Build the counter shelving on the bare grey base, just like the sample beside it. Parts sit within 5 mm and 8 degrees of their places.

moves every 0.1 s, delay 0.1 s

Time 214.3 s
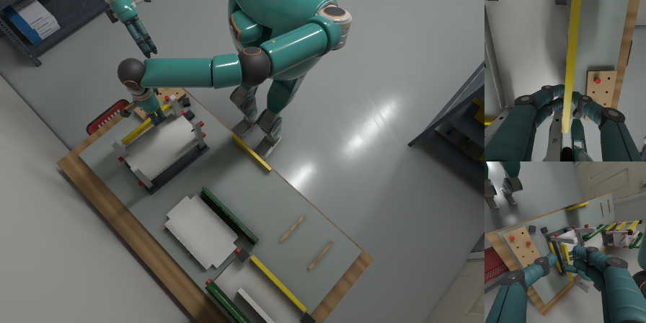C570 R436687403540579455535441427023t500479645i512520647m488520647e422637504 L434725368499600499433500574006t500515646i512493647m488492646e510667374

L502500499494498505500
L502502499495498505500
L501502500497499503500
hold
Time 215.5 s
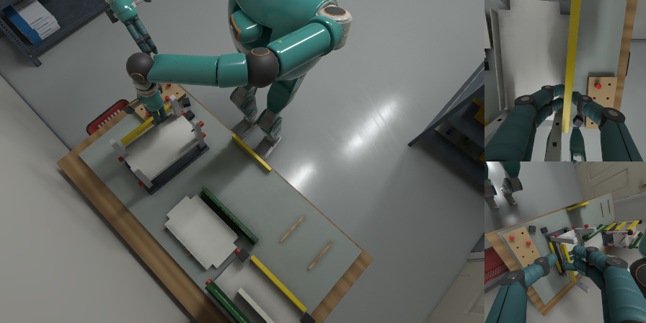C570 R437687403540579455535441427023t500479645i512520647m488520647e422637504 L435726368492599491431501572006t500515646i512493647m488492646e514664371

L500505500
L500504500
L500504500500500501500
L500504500
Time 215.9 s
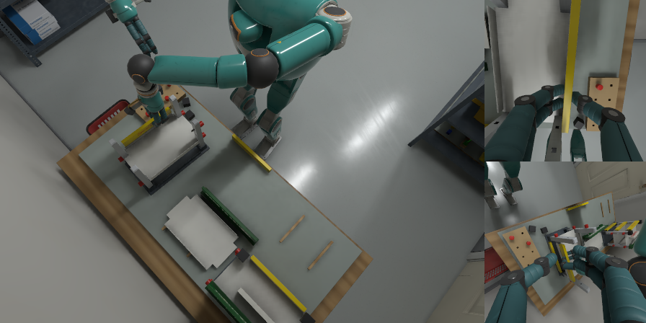C570 R437687403540579455535441427023t500479645i512520647m488520647e422637504 L435728368492599490431502572006t500515646i512493647m488492646e514665371

L500505500
L500505500
L499504500
L500504500
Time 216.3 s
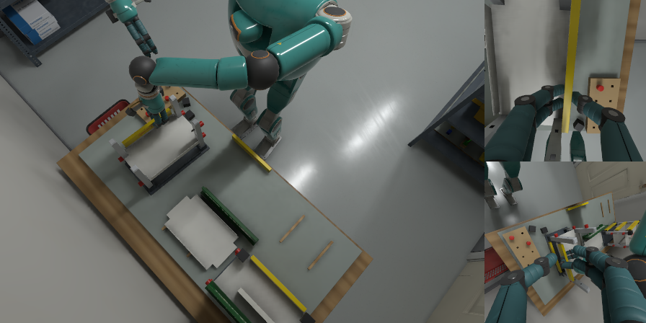C570 R437687403540579455535441427023t500479645i512520647m488520647e422637504 L435730368492599490431501572006t500515646i512493647m488492646e514666370

L500504500
L500504500
L500504500
L500505500
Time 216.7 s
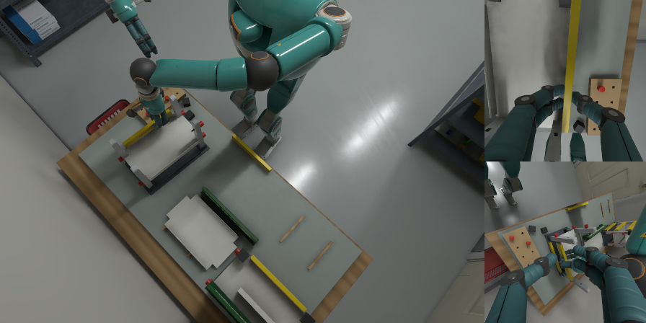C570 R437687403540579455535441427023t500479645i512520647m488520647e422637504 L435732368491599490431501572006t500515646i512493647m488492646e514667370

L500504500
L500503500
hold
hold
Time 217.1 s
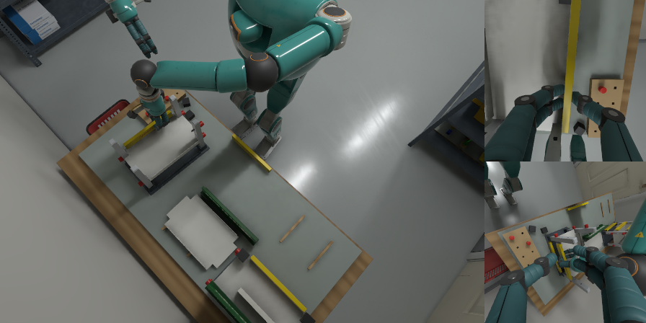C570 R437687403540579455535441427023t500479645i512520647m488520647e422637504 L435733367492599490431501572006t500515646i512493647m488492646e514667370

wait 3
L500500500500501500500t500493497i500506497m500505498
Lt500499500i500501500m500501500
Lt500502500i500499500m500499500
Lt500503500i500497500m500497500
